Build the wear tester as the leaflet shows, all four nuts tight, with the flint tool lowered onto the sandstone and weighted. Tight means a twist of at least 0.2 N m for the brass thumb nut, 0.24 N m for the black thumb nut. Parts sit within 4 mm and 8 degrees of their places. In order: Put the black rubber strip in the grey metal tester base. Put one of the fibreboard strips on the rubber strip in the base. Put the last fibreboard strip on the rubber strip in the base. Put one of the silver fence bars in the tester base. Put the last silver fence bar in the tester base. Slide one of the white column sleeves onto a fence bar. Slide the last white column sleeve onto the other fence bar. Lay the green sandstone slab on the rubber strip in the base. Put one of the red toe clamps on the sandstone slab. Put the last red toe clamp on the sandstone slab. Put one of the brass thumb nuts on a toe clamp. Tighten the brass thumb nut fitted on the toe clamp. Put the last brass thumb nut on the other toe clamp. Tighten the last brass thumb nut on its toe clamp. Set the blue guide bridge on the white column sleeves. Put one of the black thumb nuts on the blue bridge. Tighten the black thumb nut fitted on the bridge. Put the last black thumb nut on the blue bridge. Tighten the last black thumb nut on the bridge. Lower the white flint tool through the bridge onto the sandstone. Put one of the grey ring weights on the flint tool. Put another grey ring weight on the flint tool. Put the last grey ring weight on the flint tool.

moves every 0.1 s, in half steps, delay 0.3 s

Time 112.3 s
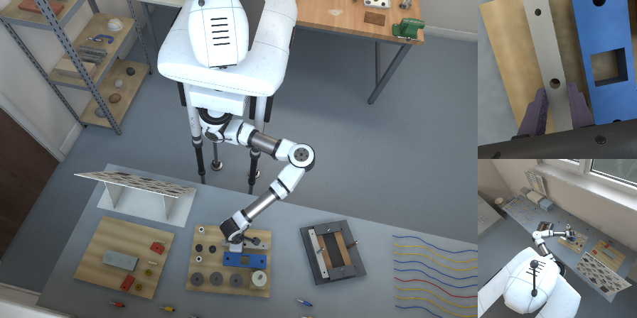C561 R514813320520598498491500400026e567724377

R500444500
R500452500
R500468500
R500484500
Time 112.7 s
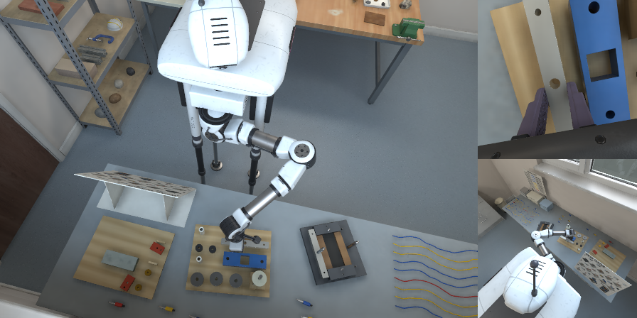C561 R514805320520598498491500400026e567721378

hold
hold
hold
B500506500
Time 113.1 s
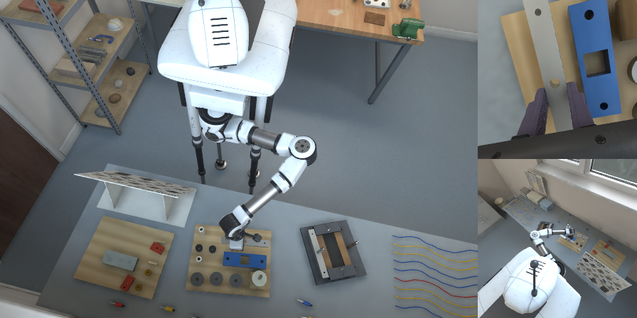C561 R514800320520598498491500400026e567717380

B500515501
B501525501
B501530502
B501531502
B501526501
